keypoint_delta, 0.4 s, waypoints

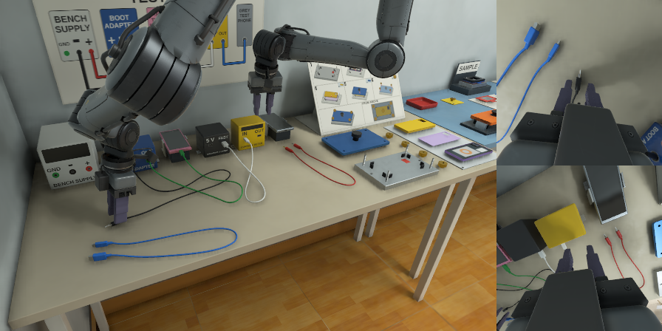R 49 396 993, -4 99 17, 98 0 22, 29. L -309 515 618, -16 98 -13, -63 0 78, 29. Base. Camera 543, 1 52 85, 100 -1 0

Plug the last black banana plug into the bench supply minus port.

R499500499500499502500499502 L501512500498500500498500500 B500500500
